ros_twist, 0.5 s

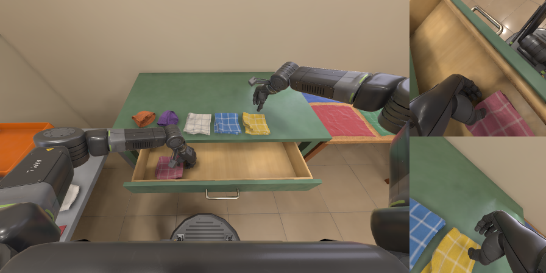R 623 -261 946, -9 0 -100, 100 2 -9, 40, tips 15 19 125, 21 74 125, 4 74 125, -12 75 122, -27 77 109. L 388 107 764, 0 42 -91, -1 91 42, 26, tips 15 -26 125, 21 -67 126, 4 -67 125, -12 -67 121, -27 -68 109. Base. Head 0 52. Camera 76 -1 1417, 60 0 -80, 0 -100 0

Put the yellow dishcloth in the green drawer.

right_twist: {linear: {x: 0.000, y: 0.000, z: 0.000}, angular: {x: 0.00, y: 0.00, z: 0.00}}
right_gripper: {position: 0.040}
right_thumb: {thumb_x: 0.000, thumb_y: 0.000, thumb_z: 0.000}
right_index: {index_x: 0.000, index_y: 0.000, index_z: 0.000}
right_middle: {middle_x: 0.000, middle_y: 0.000, middle_z: 0.000}
right_ring: {ring_x: 0.000, ring_y: 0.000, ring_z: 0.000}
right_little: {little_x: 0.000, little_y: 0.000, little_z: 0.000}
left_twist: {linear: {x: 0.001, y: -0.031, z: 0.015}, angular: {x: 0.00, y: 0.00, z: 0.00}}
left_gripper: {position: 0.025}
left_thumb: {thumb_x: 0.000, thumb_y: 0.000, thumb_z: 0.000}
left_index: {index_x: 0.000, index_y: 0.000, index_z: 0.000}
left_middle: {middle_x: 0.000, middle_y: 0.000, middle_z: 0.000}
left_ring: {ring_x: 0.000, ring_y: 0.000, ring_z: 0.000}
left_little: {little_x: 0.000, little_y: 0.000, little_z: 0.000}
cmd_vel: {linear: {x: 0.000, y: 0.000}, angular: {z: 0.000}}
head: {pan: 0.00, tilt: 0.00}
